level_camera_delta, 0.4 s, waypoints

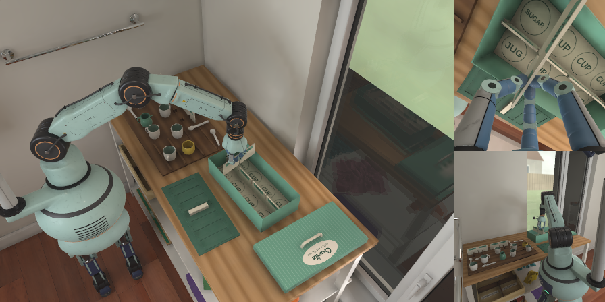R 21 1135 1003, -4 100 7, 67 8 -74, 1, tips 0 -11 146, 6 4 146, -6 5 145. Base. Camera 1274, 0 73 68, 100 0 0

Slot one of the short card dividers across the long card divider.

R496519504500516500499t500509495i490493493m510494494 B500500500
